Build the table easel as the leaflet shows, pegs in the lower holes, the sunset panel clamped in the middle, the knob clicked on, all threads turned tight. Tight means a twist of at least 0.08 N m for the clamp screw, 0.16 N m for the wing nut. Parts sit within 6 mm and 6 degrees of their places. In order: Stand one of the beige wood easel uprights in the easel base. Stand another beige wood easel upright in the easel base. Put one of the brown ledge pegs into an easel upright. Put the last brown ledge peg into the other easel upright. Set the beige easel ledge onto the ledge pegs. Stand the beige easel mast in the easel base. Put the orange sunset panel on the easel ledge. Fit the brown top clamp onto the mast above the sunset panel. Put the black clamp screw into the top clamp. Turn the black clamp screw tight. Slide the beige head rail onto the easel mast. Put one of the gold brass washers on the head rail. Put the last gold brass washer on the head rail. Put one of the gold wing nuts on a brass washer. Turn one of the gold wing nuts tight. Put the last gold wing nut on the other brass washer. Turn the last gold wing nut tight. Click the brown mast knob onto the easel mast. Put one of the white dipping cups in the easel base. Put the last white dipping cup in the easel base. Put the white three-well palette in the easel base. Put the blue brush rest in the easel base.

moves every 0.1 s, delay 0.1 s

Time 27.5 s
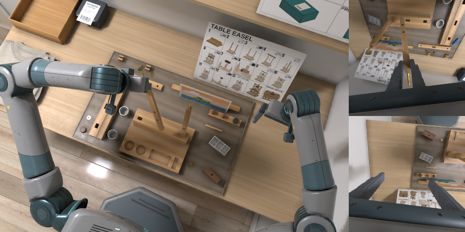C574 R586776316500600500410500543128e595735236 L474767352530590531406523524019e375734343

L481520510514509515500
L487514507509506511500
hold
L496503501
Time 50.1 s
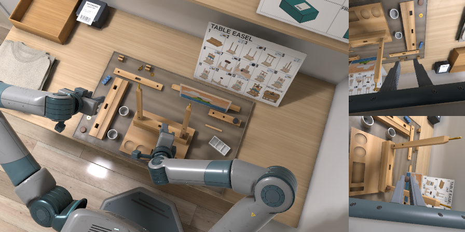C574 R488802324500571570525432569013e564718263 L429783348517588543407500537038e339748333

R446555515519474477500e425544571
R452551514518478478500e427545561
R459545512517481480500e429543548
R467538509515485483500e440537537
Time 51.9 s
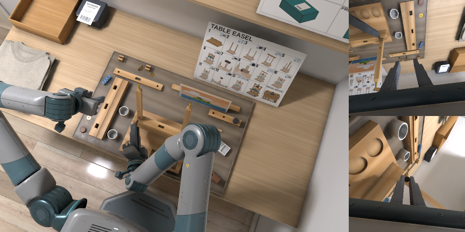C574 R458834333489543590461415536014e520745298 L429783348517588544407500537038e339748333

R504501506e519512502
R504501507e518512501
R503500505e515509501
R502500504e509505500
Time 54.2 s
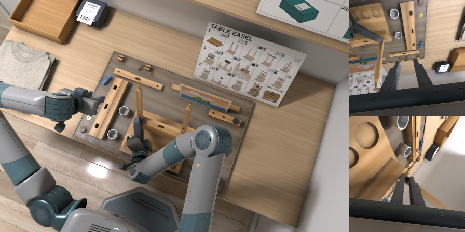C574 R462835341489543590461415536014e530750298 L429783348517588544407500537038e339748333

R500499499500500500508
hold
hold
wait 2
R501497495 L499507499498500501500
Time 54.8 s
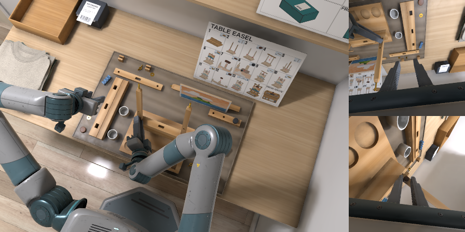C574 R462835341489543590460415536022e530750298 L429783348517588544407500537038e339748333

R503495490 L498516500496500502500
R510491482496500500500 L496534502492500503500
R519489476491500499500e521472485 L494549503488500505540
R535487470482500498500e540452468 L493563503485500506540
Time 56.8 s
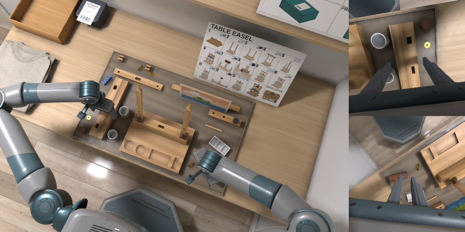C574 R530828285499600502454498589022e589725235 L422850352500600500407500537092e338778339

hold
hold
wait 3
L500503499
L500507499
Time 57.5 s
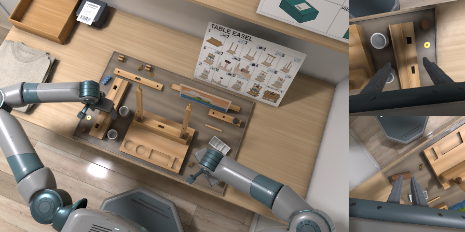C574 R531828284500600500454500589022e590725234 L422850352500600500407500537092e338778339

L500514499
L500520499
L500522499
L500521499
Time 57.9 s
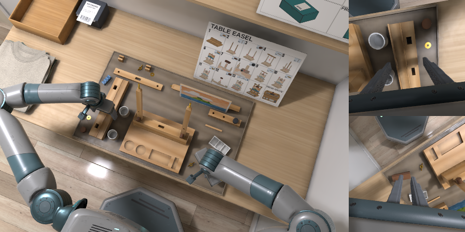C574 R531828284500600500454500589022e590725234 L422854352500600500407500537092e338779339

L500515499e502504501
L500510499
hold
hold
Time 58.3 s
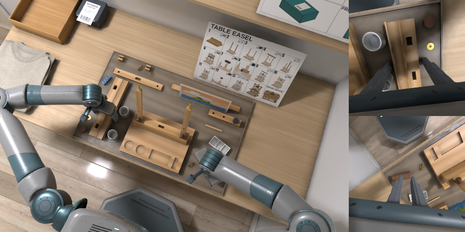C574 R531828284500600500454500589022e590725234 L422860352500600500407500537092e339781340

hold
L500499499501500500460
L500499499501500500460
L500499499500500500460
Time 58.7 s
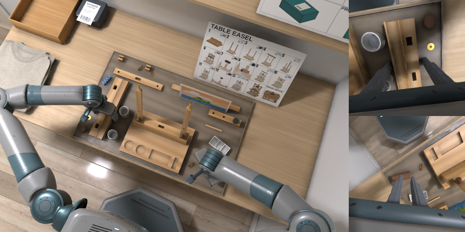C574 R531828284500600500454500589022e590725234 L422860352500600500407500537086e339781339

L500499499500500500490
L500499499500500500490
L500499499500500500490
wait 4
L501494499
L501488499
L501476498500498500500
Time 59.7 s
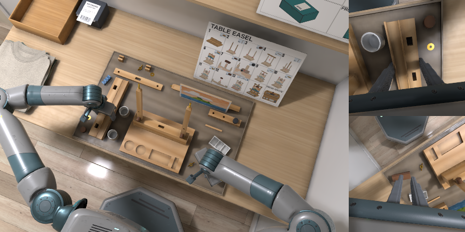C574 R531828284500600500454500589022e590725234 L422860352500600500407500537068e339781339

L501464496501494500500
L502449491501486500500
L505439485501477500500e502474500
L508431479500466500500e508469502
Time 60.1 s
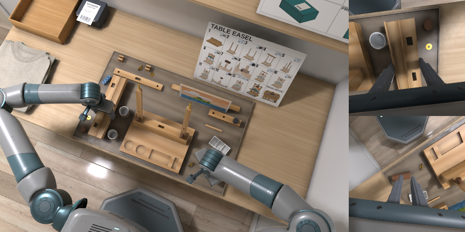C574 R531828284500600500454500589022e590725234 L422851351500600500405500531068e338778339

L511428475500458500500e512464503
L514427474500454500500e516462504
L516428475499452501500e520459505
L519430476499451501500e524458505
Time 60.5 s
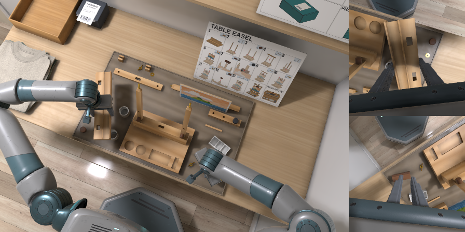C574 R531828284500600500454500589022e590725234 L425829345500600500401500490068e341767340

L522432478499451501500e526455504
L524435480500451501500
L525437482500450501500
L527441484500450501500
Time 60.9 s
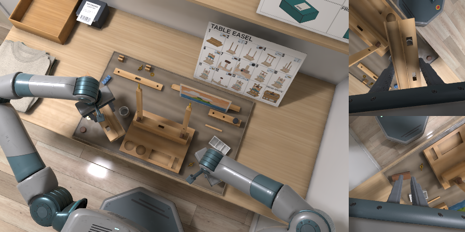C574 R531828284500600500454500589022e590725234 L431808338500600499420499440068e348754341

L529444486499451501500e533454496
L530447488499451502500e534454494
L531450490499451502500e535454492
L532453492499451502500e535456490
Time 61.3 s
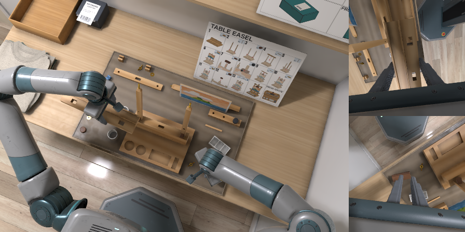C574 R531828284500600500454500589022e590725234 L442788334499600497471497404068e361735339

L533456493500451502500e535458488
L533460495500451503500e535461487
L533463497500451503500e536463486
L533467499499451503500e536465485
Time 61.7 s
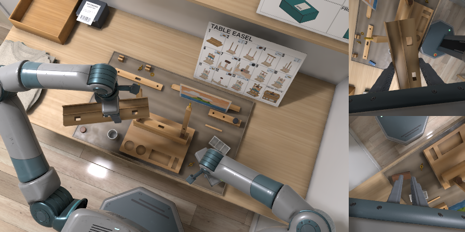C574 R531828284500600500454500589022e590725234 L451776332498600496519496402068e369725336

L532470501499451504500e536468485
L531473502499451504500e536470484
L530476504499451505500e536473484
L530480506500451505500e536476484
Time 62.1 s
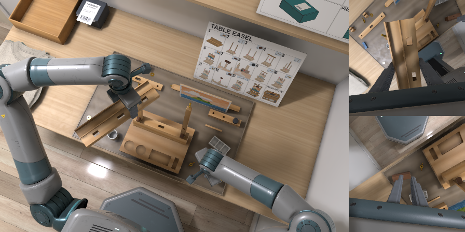C574 R531828284500600500454500589022e590725234 L461767333497600493568497426068e380714331

L529484507500451505500e536479485
L527488509500451505500e535482486
L525491510500451506500e534485487
L522494512500452506500e534488489
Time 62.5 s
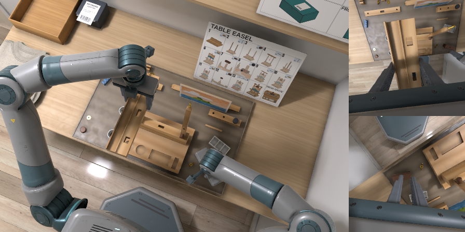C574 R531828284500600500454500589022e590725234 L471761335496599490596501473068e391706326

L520498512499452507500e533490490
L518501514500452507500e530498497
L515505515500452508500e528504503
L512509516500453508500e523511510
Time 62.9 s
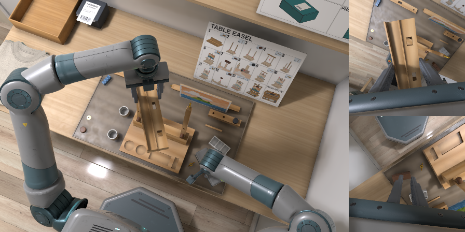C574 R531828284500600500454500589022e590725234 L478760339494599487596509527068e401703322

L508512516499454508500e519513512
L505513515499458508500e515515513
L502513513500463507500e511516514
L500513511500469506500
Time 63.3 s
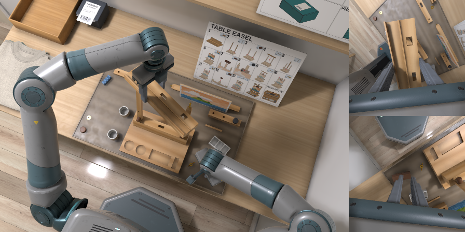C574 R531828284500600500454500589022e590725234 L482764345493598483569517570068e407706325

L499512509500474505500
L498509507500481504500
L498506505500487503500
L498503503500493501500
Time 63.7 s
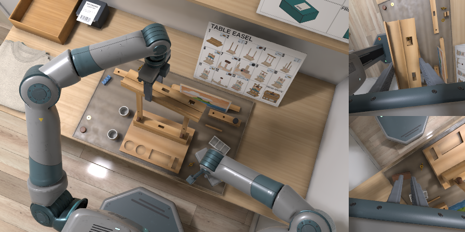C574 R531828284500600500454500589022e590725234 L482769348492598481542521588068e409709328

hold
hold
hold
hold
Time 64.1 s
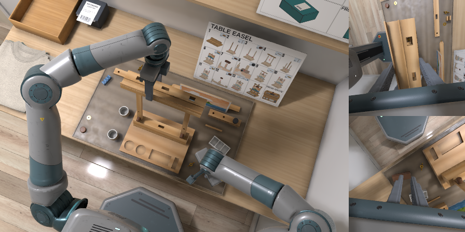C574 R531828284500600500454500589022e590725234 L482770349492598480536521591068e409709328

L499498499500499500500
hold
L499499498
L499502498
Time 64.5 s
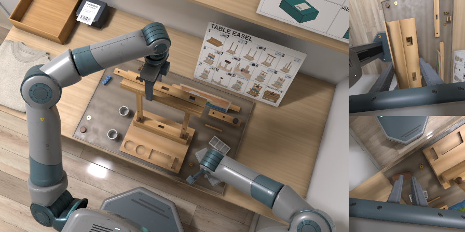C574 R531828284500600500454500589022e590725234 L482770349492598480536521591068e409709328

L498507497
L497513496
L497518496e494513513
L497521495e493516515
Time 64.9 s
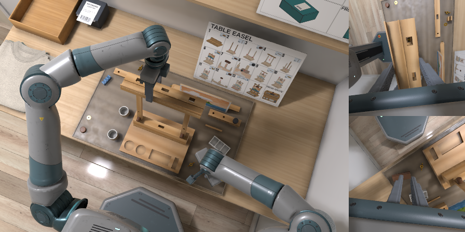C574 R531828284500600500454500589022e590725234 L481773348492598480535521591068e408709328

L497521495
L497520495499500499500
L497519494
L497520494
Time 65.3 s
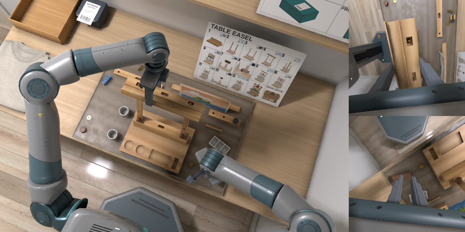C574 R531828284500600500454500589022e590725234 L481781347492598480535522591068e405714333

L497525493
L496530493
L496536492e497511509
L496540491e498512509
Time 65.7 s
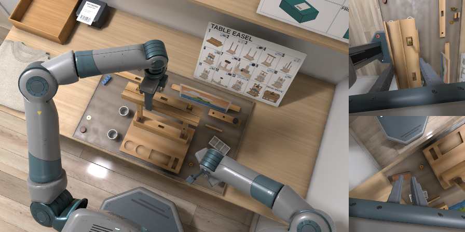C574 R531828284500600500454500589022e590725234 L480789345492598480536522591068e404716334

L495543490
L495544490
L495544489
L496545489
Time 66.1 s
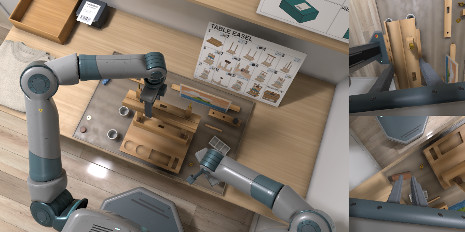C574 R531828284500600500454500589022e590725234 L479803343492598480536522591068e403720337

L496545489
L496545490e505516510
L495543490
L496541491
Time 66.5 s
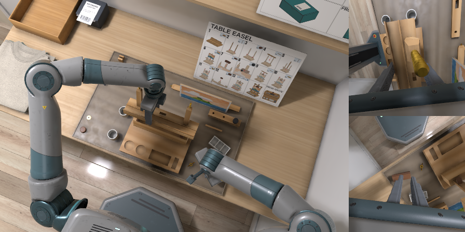C574 R531828284500600500454500589022e590725234 L478818339492598480536522591068e403725341

L496536491
L497530493
L497521495
L498513497
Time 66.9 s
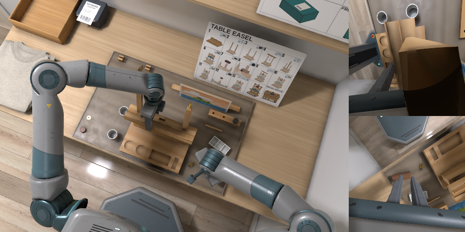C574 R531828284500600500454500589022e590725234 L477830337492598480536522591068e404729343

L499505498
hold
hold
hold
L499500499501500500518
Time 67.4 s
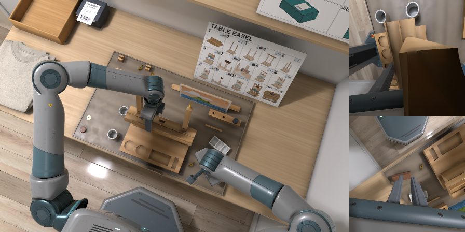C574 R531828284500600500454500589022e590725234 L477832336492598480536522591068e404731344

hold
hold
hold
hold
hold
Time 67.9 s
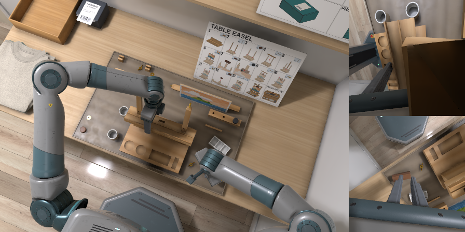C574 R531828284500600500454500589022e590725234 L476833336492598480536521591086e405731344

L500494500
L501489501
L503478503
L507469503499500500500
L517458502e510486491
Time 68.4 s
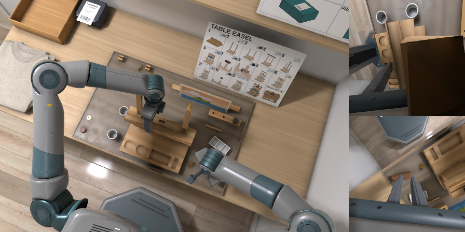C574 R531828284500600500454500589022e590725234 L477829337492598480536521591086e404730343

L527451502e519484489
L539447504500500498500e529485488
L546448511500500497500e534491489
L545457525500500495500e532501495
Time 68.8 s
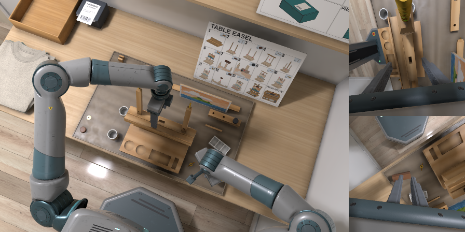C574 R531828284500600500454500589022e590725234 L486813339493598480536521591086e409725340

L539470540499499493464e526512503
L526491555499499490500e512524513
L514510565499498487500e500534520
L502528568500498485500e486541525
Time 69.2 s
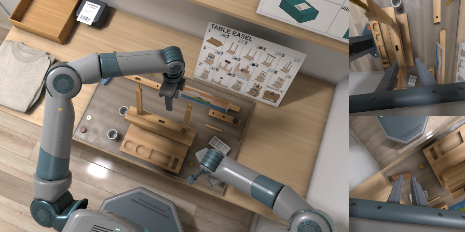C574 R531828284500600500454500589022e590725234 L499805351501598478537520591050e417726340

L495541567500498484500e478547527
L491551562500498483500e472551527
L490558557500498481500e469557527
L492564550500497479500e466559524
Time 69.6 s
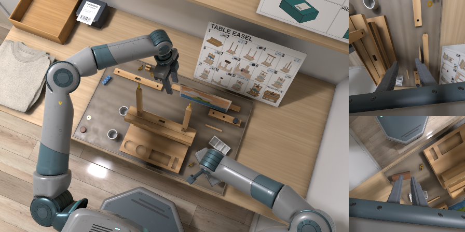C574 R531828284500600500454500589022e590725234 L498817372518596477538514591050e411739348

L495568542500497478500
L499568533500496477500
L503565523500496478500
L505553514500496481500
